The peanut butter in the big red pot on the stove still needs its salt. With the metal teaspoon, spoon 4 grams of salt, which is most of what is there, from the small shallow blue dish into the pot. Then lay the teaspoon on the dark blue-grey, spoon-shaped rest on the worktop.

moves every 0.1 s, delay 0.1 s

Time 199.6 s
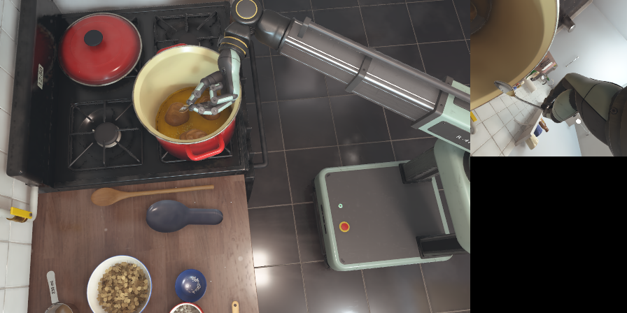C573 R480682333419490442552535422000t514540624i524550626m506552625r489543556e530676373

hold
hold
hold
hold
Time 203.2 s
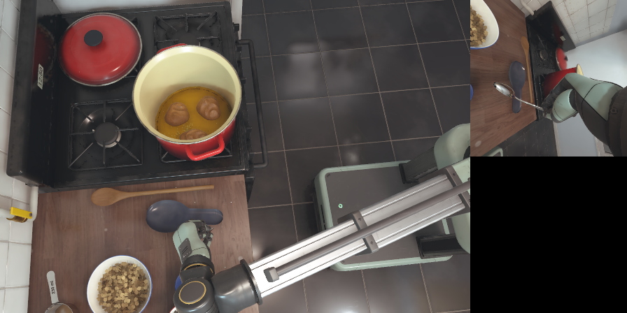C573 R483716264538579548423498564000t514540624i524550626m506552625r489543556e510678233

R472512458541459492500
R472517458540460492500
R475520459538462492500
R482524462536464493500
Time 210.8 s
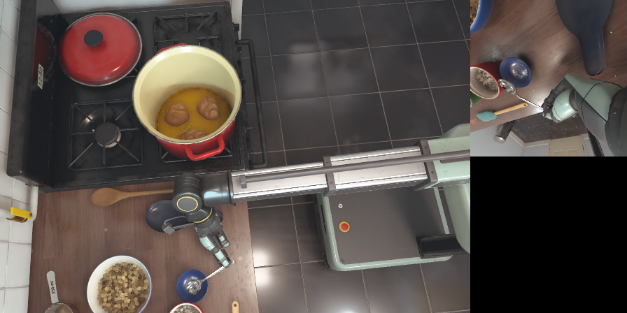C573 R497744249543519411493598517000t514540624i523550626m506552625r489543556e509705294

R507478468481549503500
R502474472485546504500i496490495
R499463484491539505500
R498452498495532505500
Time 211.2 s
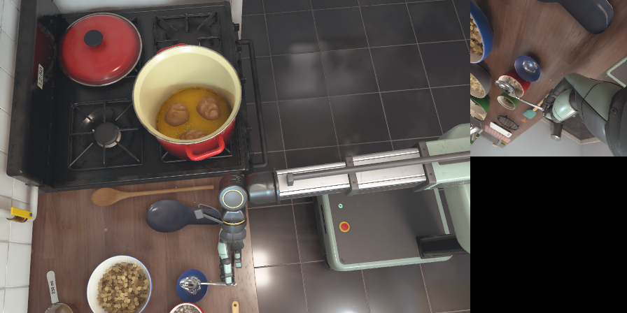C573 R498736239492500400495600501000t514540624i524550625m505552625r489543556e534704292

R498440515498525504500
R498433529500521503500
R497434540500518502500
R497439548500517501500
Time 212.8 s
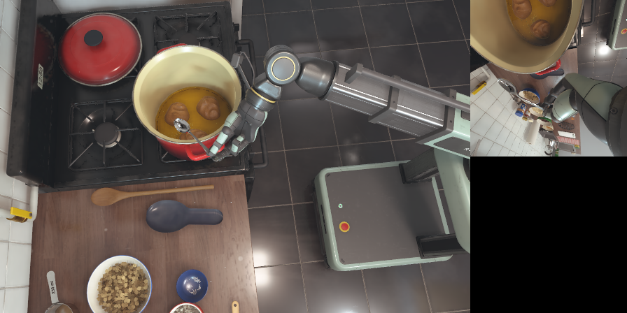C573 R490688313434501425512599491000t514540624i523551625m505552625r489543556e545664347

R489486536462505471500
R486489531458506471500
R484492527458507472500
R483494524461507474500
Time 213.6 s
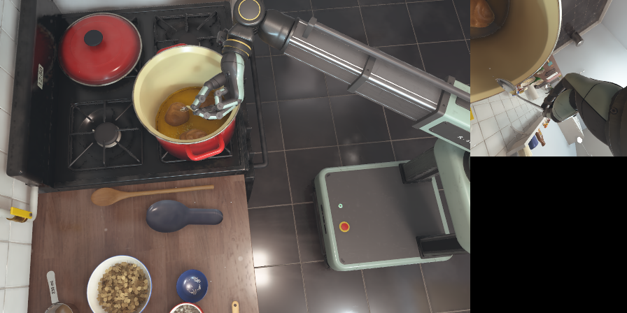C573 R481682332421490440551543426000t514540624i523551625m505552625r489543556e531674372

hold
Rt503514495i498490496m500495498
Rt502511496i498492497m501497499
hold
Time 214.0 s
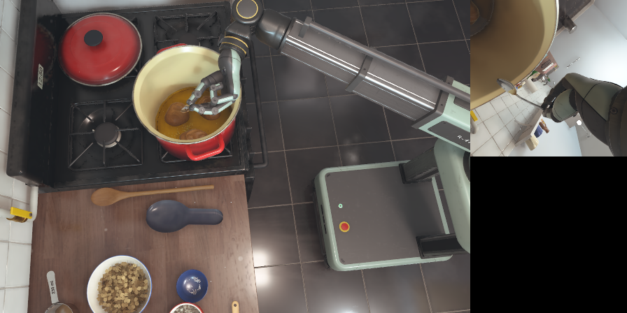C573 R480682333419490442551536422000t514540624i524550625m505553625r489543556e530675373

Rm500496498
R501496494503499503500i498492497m499495497
R504489482510499507500
R508484468517497511500
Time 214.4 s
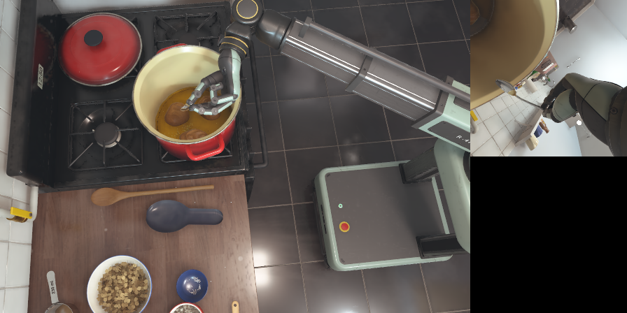C573 R480681333419490442551538423000t514539624i524550625m506553625r489543556e531674371

R511485457524493514500m500496498
R513493448530487514500t503513496
R515503439536480515500t503515495i498491497m500495498
R516510432540473514500t503517494i497490496m500494497
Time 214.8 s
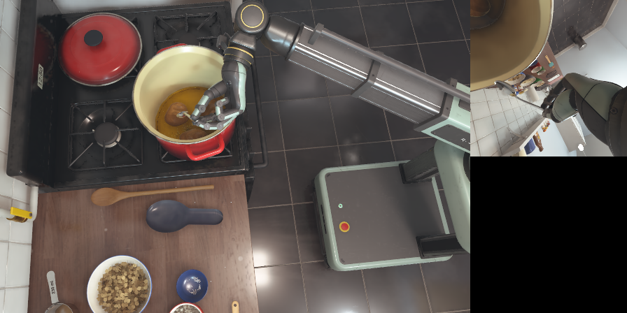C573 R484678318426495433549564441000t514539624i524550626m506553625r489543556e532663356

R516514429543468512500t503517493
R511517432543465508500m500493496
R500523439540464503500
R487533447536463500500
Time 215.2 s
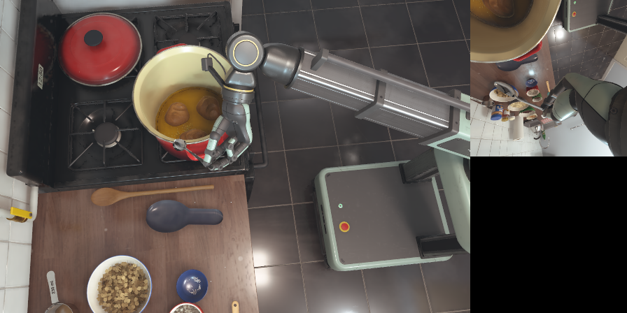C573 R490684295452522415549587495000t514540624i524550626m507553625r489543556e525652331

R474546453534463498500
R467557461531464497500
R467564471528467497500
R473566484525471497500
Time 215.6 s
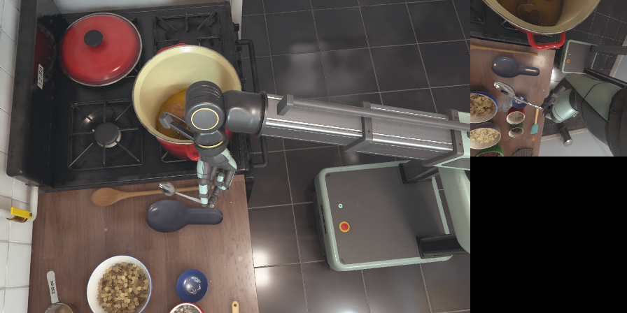C573 R484700281488554417541579546000t514540624i524550626m507552625r489543556e504656306

R481567497521475497500
R488567506518478497500
R493569511515481498500
R495567512513483499500
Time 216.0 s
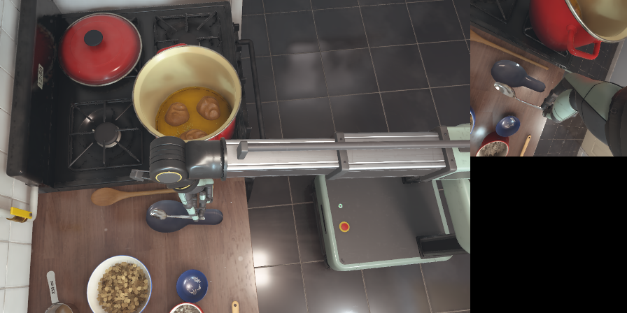C573 R479723279512572432526564572000t514540624i524550626m507552625r489543556e493673295

R496562511511486500500
R497553509509489500500
R499544506507492501500
R500534504505494502500
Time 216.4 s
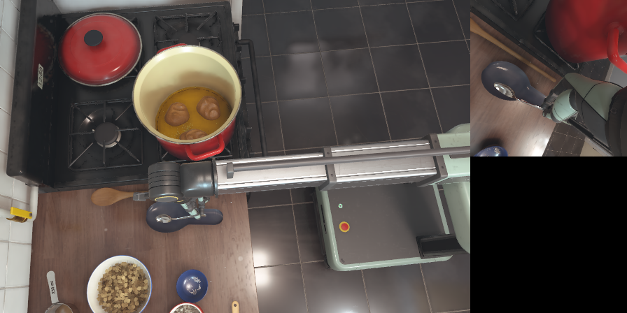C573 R478743283523579443514555582000t514540624i524550626m507552625r489543556e491688291

R500526503504495503500
R500520503503497503500
R500515502503498502500
R501511501502499502500
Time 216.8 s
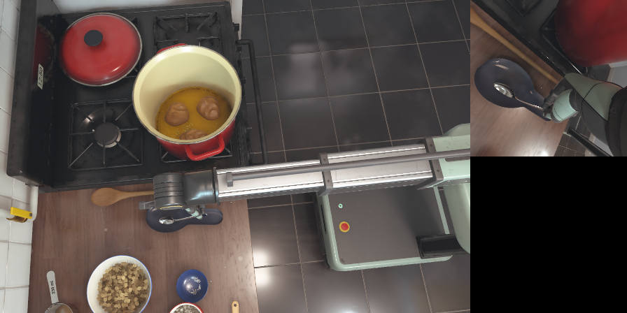C573 R478752284523582448508552585000t514540624i524550626m507552625r489543556e492695290

R501508500502500502500
R501505500
R500502500501500501500
hold
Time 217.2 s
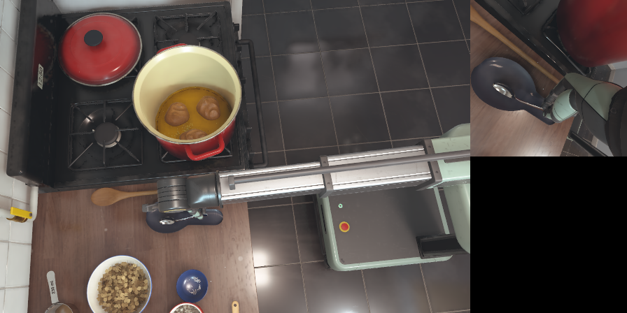C573 R478755284522584450507550586000t514540624i524550626m507553625r489543556e494697289

hold
Rt505517494m499492497
hold
hold
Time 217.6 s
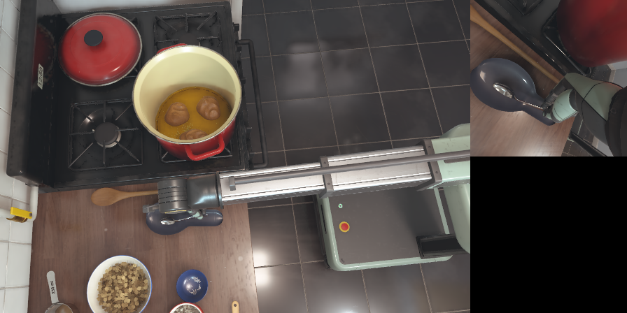C573 R478755284522584450506550587000t514540624i524550626m507552625r489543556e494697289

hold
Rt504515495i498491497m499494497
Rt503512496i498493497m499495497
hold
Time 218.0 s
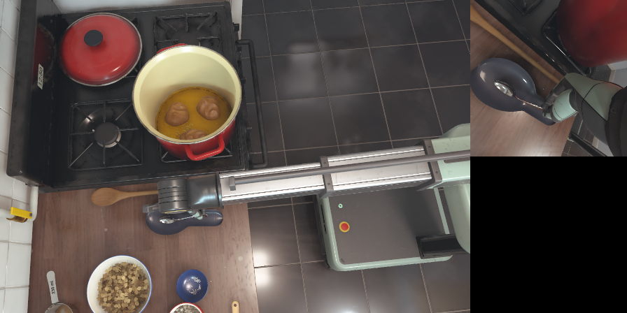C573 R478755284522584450506550587000t515540624i524550626m507552625r489543556e494697289

hold
hold
hold
hold
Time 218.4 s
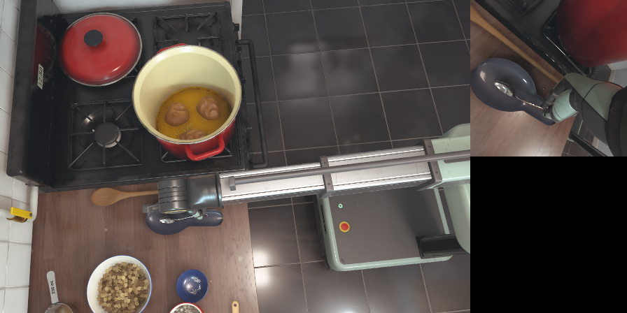C573 R478755284522584450506550587000t514539624i524550626m506552625r489543556e494697289

hold
hold
hold
hold
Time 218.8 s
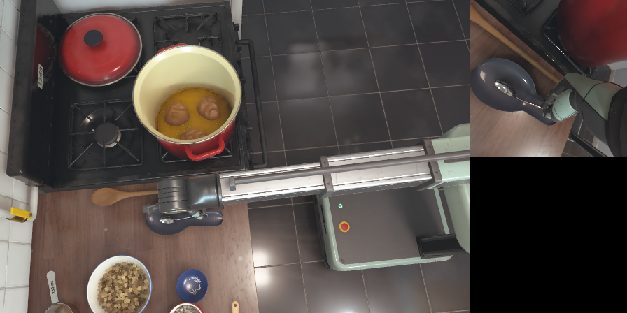C573 R478755284522584450506550587000t514539624i524550626m506552625r489543556e494697289

hold
hold
hold
hold
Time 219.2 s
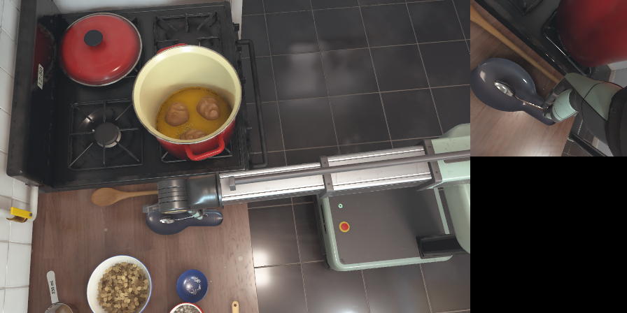C573 R478755284522584450506550587000t514539624i524550626m506552625r489543556e494697289

hold
hold
R500500501
hold
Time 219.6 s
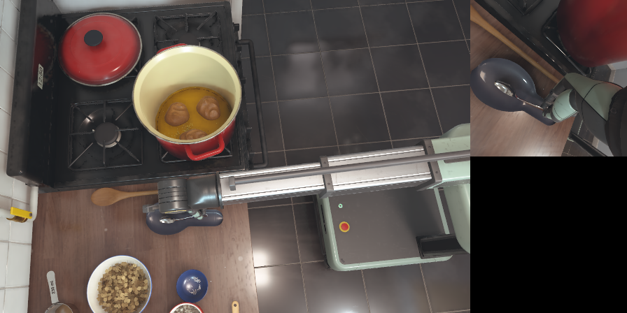C573 R478755284522584450506550587000t514539624i524550626m506552625r489543556e494697289

hold
hold
hold
hold
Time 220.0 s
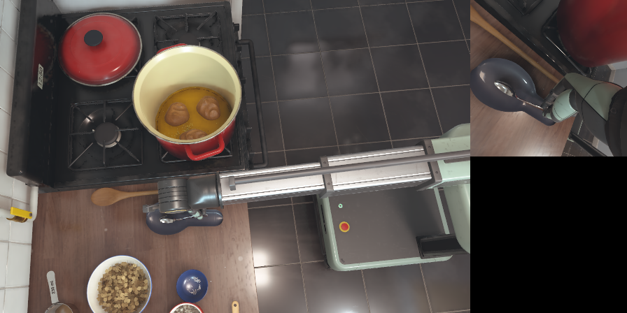C573 R478755284522584450506550587000t514539624i524550626m506552625r489543556e494697289

hold
hold
hold
hold
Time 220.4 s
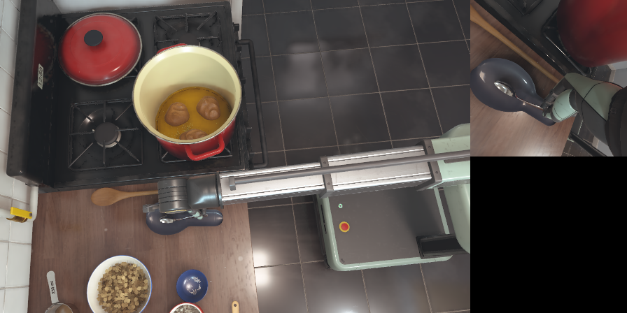C573 R478755284522584450506550587000t514539624i524550626m506552625r489543556e494697289

hold
hold
hold
hold
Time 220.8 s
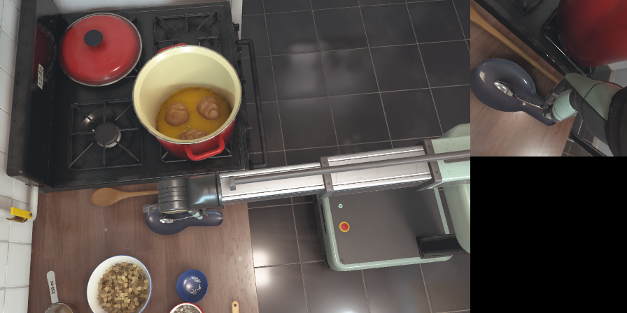C573 R478755284522584450506550587000t514539624i524550626m506552625r489543556e494697289

hold
hold
hold
hold
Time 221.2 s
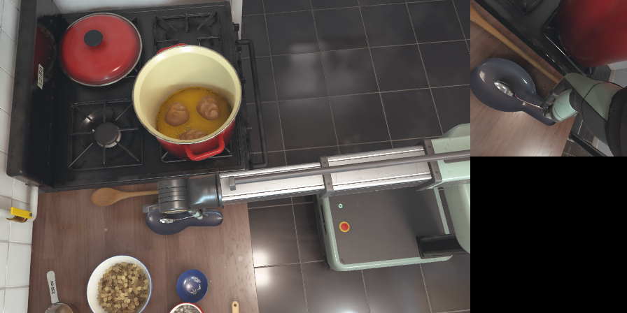C573 R478755284522584450506550587000t514539624i524550626m506552625r489543556e494697289

hold
hold
hold
hold
